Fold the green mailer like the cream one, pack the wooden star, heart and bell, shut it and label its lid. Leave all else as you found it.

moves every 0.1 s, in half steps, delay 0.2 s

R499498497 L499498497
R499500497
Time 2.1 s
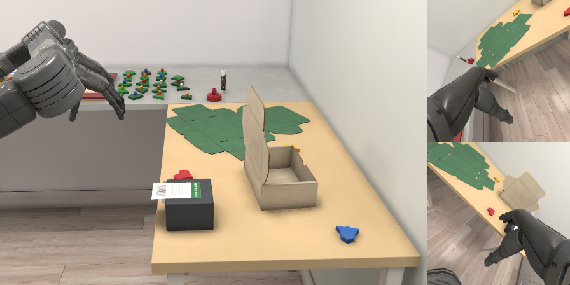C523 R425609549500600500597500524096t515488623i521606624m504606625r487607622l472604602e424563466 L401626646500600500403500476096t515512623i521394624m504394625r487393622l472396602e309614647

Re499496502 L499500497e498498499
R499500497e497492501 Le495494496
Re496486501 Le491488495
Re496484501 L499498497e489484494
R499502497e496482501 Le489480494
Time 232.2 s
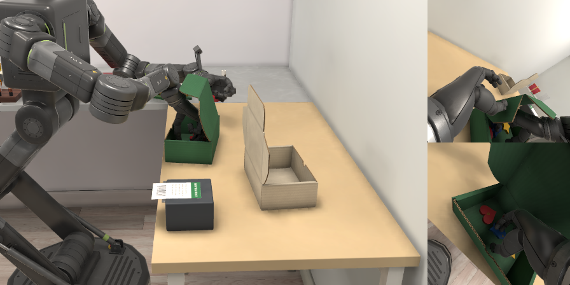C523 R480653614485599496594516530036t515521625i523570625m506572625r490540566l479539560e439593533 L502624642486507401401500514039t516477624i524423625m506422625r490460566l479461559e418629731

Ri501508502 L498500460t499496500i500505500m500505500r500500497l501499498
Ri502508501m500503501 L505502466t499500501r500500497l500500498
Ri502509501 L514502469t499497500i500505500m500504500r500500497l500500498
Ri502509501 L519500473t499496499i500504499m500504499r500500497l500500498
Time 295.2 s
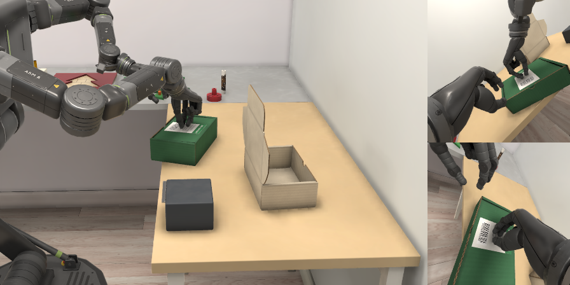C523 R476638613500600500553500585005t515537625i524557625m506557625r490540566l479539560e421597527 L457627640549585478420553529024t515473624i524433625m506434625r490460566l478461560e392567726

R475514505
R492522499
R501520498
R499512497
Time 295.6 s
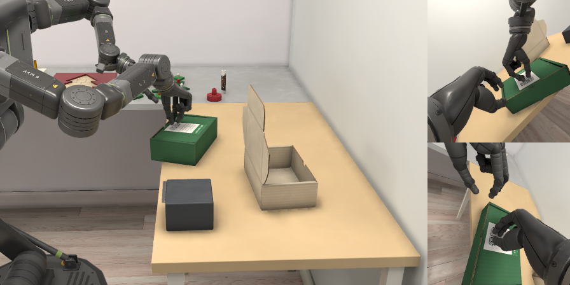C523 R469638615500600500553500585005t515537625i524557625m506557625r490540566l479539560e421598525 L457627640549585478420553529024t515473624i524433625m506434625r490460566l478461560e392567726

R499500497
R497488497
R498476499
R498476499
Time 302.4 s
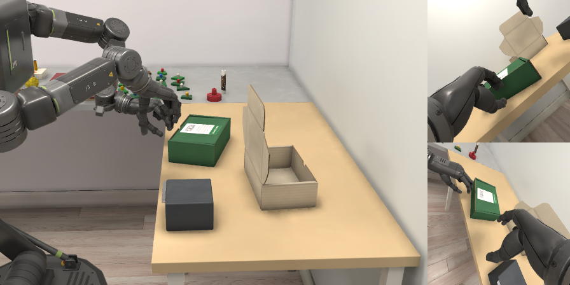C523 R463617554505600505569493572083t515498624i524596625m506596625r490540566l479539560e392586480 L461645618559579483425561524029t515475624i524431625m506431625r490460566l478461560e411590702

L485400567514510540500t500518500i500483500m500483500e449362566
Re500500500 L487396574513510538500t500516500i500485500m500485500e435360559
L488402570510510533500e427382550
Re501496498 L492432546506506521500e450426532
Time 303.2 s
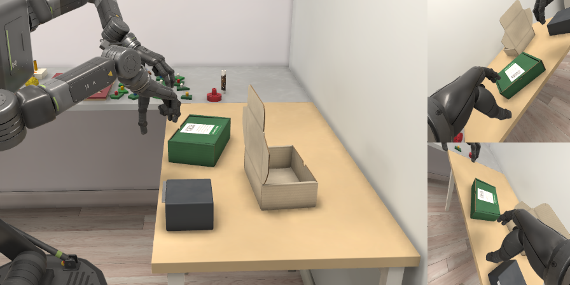C523 R463617555505600505569493572083t515498624i524596625m506596625r490540566l479539560e392585480 L455618637524597489412526539083t515503624i524405625m506405625r490460566l478461560e395550721

L497498501
hold
hold
hold
hold
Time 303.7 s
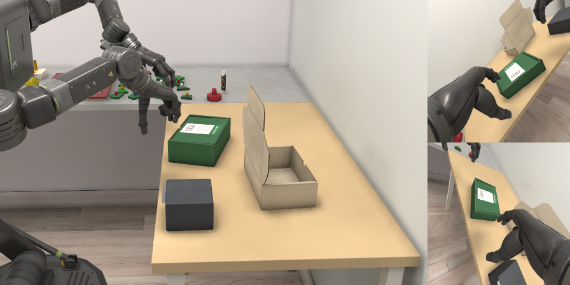C523 R463617555505600505569493572083t515498624i524596625m506596625r490540566l479539560e392585480 L455618637524597490412526539083t515503624i524405625m506404625r490460566l478461560e395550721

hold
hold
hold
hold
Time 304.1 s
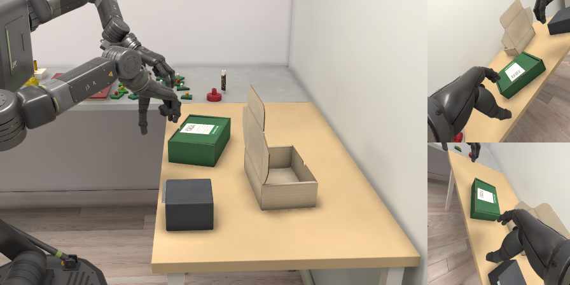C523 R463617555505600505569493572083t515498624i524596625m506596625r490540566l479539560e392585480 L455618637524597490412526539083t515503624i524405625m506404625r490460566l478461560e395550721

hold
hold
hold
hold
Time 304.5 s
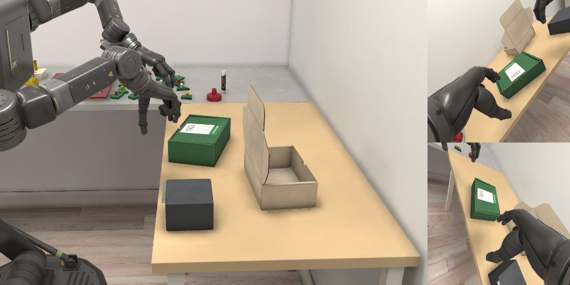C523 R463617555505600505569493572083t515498624i524596625m506596625r490540566l479539560e392585480 L455618637524597490412526539083t515503624i524405625m506404625r490460566l478461560e395550721

done
